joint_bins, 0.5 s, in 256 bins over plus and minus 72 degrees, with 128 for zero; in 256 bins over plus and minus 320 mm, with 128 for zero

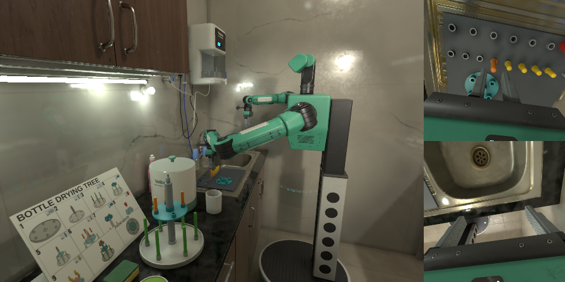R joints 125 79 -122 115 -83 89 -146, 477 -451 288, 0 1 -100, -1 -100 -1, 110. L joints 68 25 -80 89 69 -90 62, 608 83 97, 0 1 -100, 0 -100 -1, 27. Torso joints 756. Base. Camera 120 1424 609, 33 -91 -23, -94 -34 -2

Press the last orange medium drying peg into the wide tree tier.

128 128 128 128 128 128 128 255 128 128 128 128 128 128 128 61 128 128 128 128
